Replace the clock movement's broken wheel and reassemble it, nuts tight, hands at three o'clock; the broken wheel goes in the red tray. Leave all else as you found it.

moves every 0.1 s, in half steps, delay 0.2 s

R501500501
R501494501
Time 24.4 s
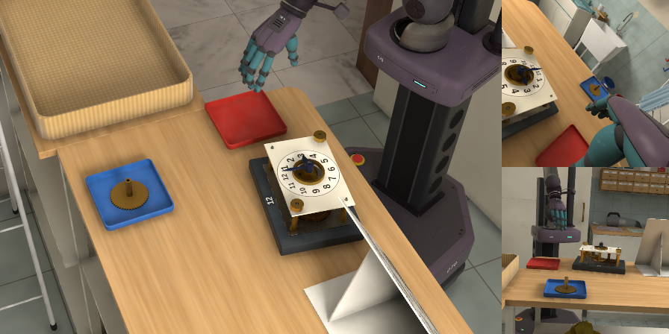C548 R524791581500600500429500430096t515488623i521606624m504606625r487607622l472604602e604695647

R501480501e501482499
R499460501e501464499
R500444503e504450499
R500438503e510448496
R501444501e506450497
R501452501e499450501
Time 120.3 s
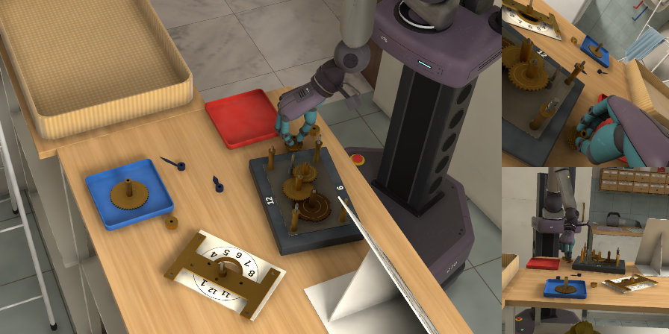C548 R537831574500600500404500473005t516536624i523557625m506553625r490543556l478542551e566697614

hold
Rt499504499i500498499m500498499
R500500503t500499500i500499500m500499500
Rt500498500i500502500m500502500
Rt500496500i500504500m500504500
Rt500493500i500509500m500513500r500499502l500499501
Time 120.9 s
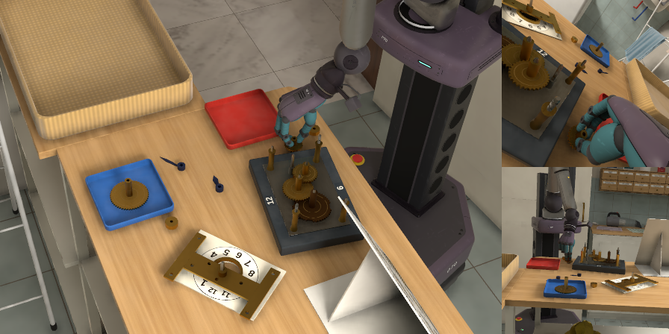C548 R537832574500600500404500473007t515534624i523557625m506554625r490543556l478542551e566697614

Rr500500504l501498505
Rt500497500r500499504l500499503
R501498501l501498503
R501490501r500497504l501498503
R501478501r500498504
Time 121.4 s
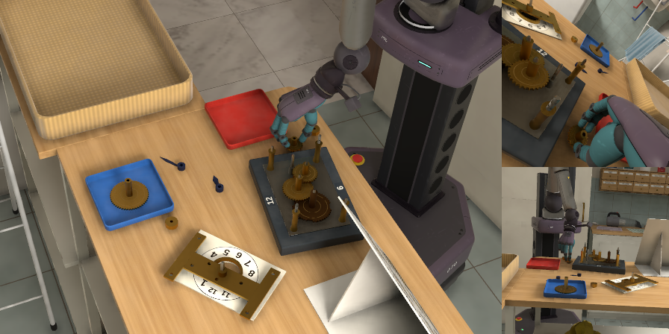C548 R537832574500600500404500473024t515527624i523566625m506566625r490542560l478540555e566697614

R500456500r500499504
R501436496m501500500l500500501
R503418483r500500502l500500501
R505406460
R508402438l500501501
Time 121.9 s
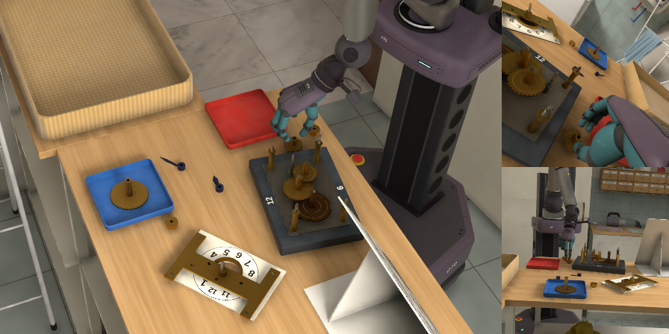C548 R537822573500600500404500473024t515527624i523566625m506567625r490540565l479538558e576690618

R510404424
R513426412
R516458398
R516500395
R513538406
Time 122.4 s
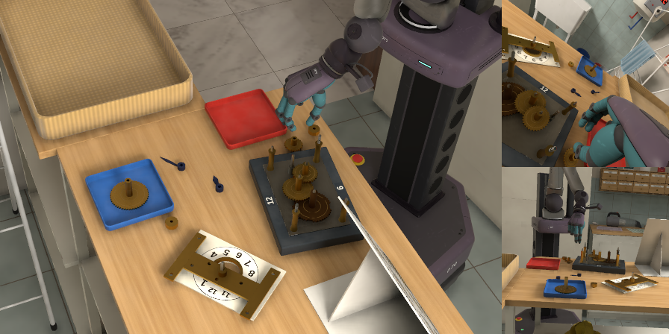C548 R539805558499600500404500473024t515527624i523566625m507567625r490540566l478539559e586686620

R509560433
R505564466e463540441
R501554490
R501542501
R500528503
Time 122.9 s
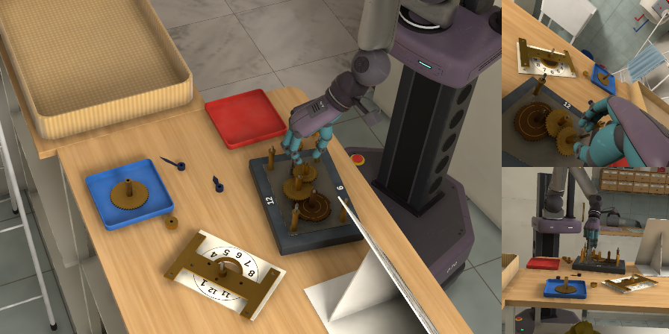C548 R541814542500600501404500473024t515527624i523566625m507567625r490540566l479539559e577694606

hold
hold
hold
hold
hold
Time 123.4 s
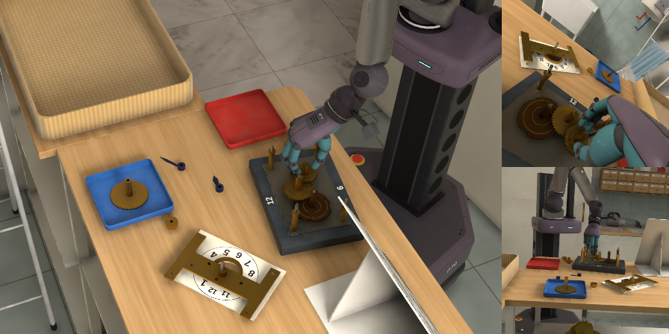C548 R541818541500600500404500473024t515527624i523566625m507567625r490540566l479539559e576696604

Rt500504500i500497500m500496500
hold
Rm500496500
Rt500503500i500497500m500496500
Rm500496500
Rt500503500i500497500m500496500
Rt500499500i500497500m500495500
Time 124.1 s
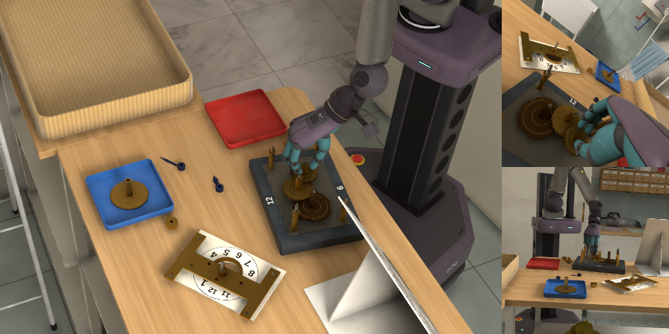C548 R541818541500600500404500473015t515532624i523562625m507561625r490540566l479539559e576696604

Ri500497500m500495500
Ri500497500m500495500
Ri500497500m499500500
Ri500497500
Ri500497500
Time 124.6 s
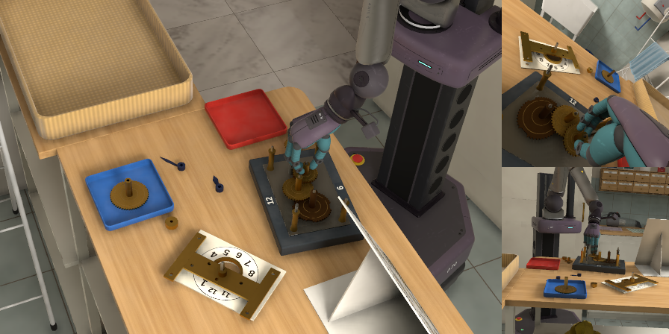C548 R541818541500600500404500473011t515531624i523558625m507555626r490540566l479539559e576696604

Ri500496500
hold
Ri500499500
Rt500505499m500498499r500500499
Rt500506499i499499499m500497499r500500497l500500498
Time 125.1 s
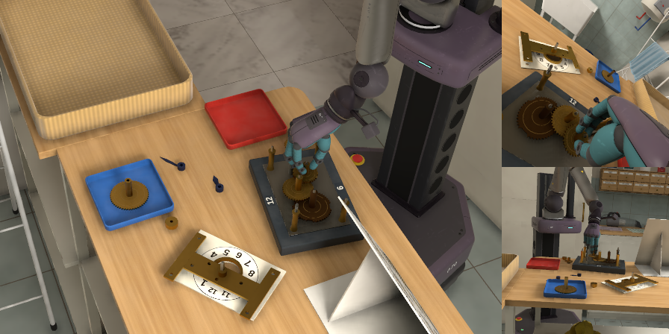C548 R541818541500600500404500473009t515531624i524554625m506556625r490540566l479539559e576696604

Rl501500497
R500498503t500505499i499497499m500497499r500500497
R500494503t500506498i500496499m500496498r500500497l501501498
R500484503t500508498r500500497l500500498
R500470503r500500497l500500498
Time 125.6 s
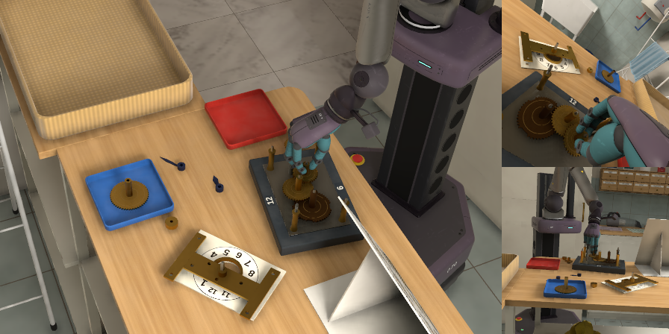C548 R541818541500600500404500473007t516533624i523554625m506555625r490540562l479539556e576696604

R500456503i499497499m500495498r500500497l500500498
R500446503l500501498
R500440503t500509498i499496499m500494498r500501498l500501498
R499438504t500510497i499495498m500493497l500501498
R480444512t500512497r499501498
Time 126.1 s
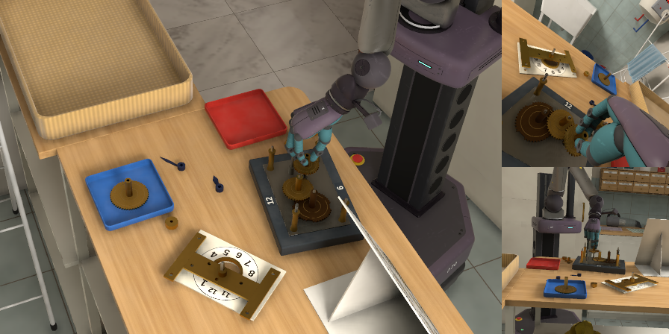C548 R541808542500600500404500473005t516534624i524553625m506555626r491540558l479541552e579692609

R449456526r499501499l500501499
R418472541t500512496
R397486554m499492496r500502499e472500534
R388498558
R386510559
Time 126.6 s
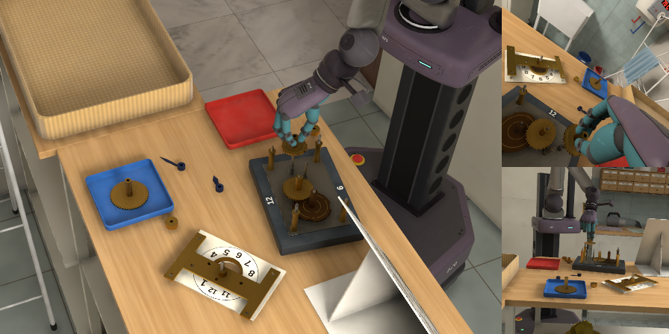C548 R529801547500600500404500473005t516534624i524552625m507555626r490542556l478542551e580689617

R389526557
R396546555
R402562552
R406572551e432546490
R409574548e431550491
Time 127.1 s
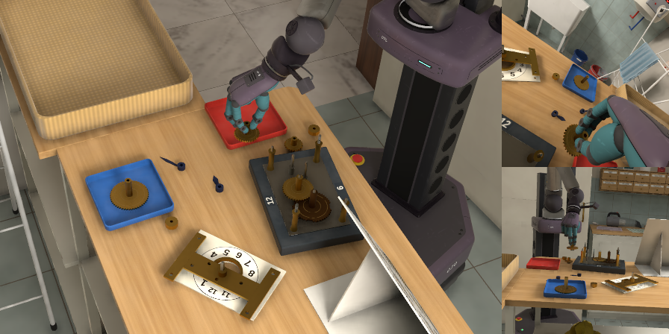C548 R505808559500600501404500473005t516534624i524552625m507555625r490543556l478542551e568694619

R410572546
R426568539
R447562529
R472550514i499497499
R489536506
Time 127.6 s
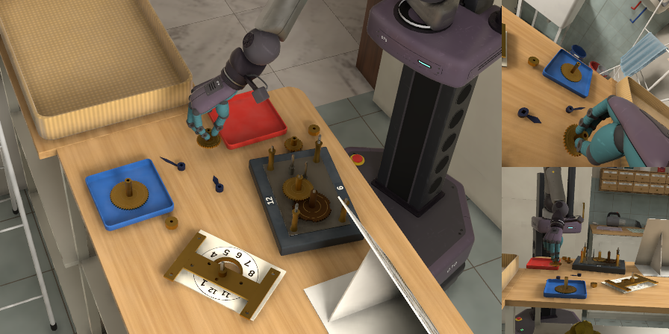C548 R487826568500600500404500473005t516534624i524552625m507555625r490543556l478542551e555705617

R499522501
hold
hold
hold
hold
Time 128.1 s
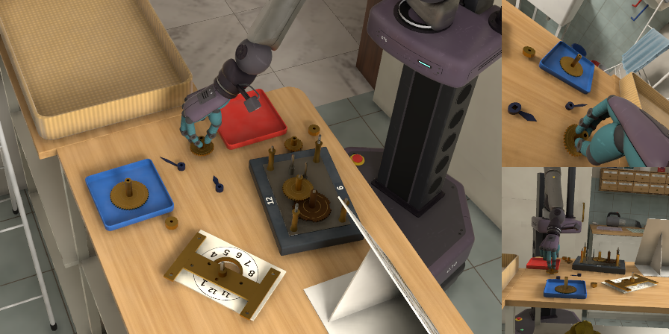C548 R486830569500600500404500473005t516534624i524553625m507555625r490543556l478542551e553708614

hold
Rt500508498i499497499m499494497
Rt500503499i500499500m500498499
Rt500499500i500501500m500501500
Rt500497500i500503500m500503500
Rt500496500i500505500m500505500
Rt500492500i501514500m500512500r500500503l501498502
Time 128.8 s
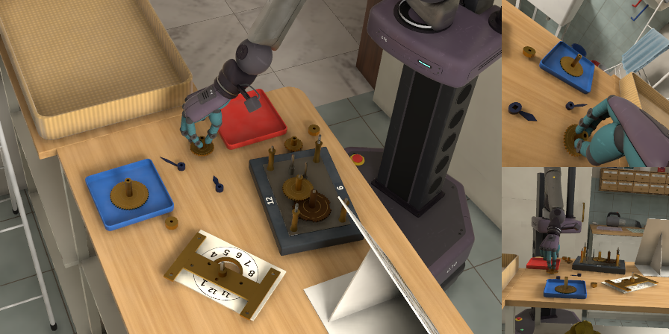C548 R486830569500600500404500473009t516532624i524554625m506557625r490543556l478542551e553708614

Rt499495500i500511500m500509500r500499504l501498505
Rt499499500m500505500r500498507l501498505
R501496501l500499502
R501482501r500500503l500500502
R503466500r500500502l500500502
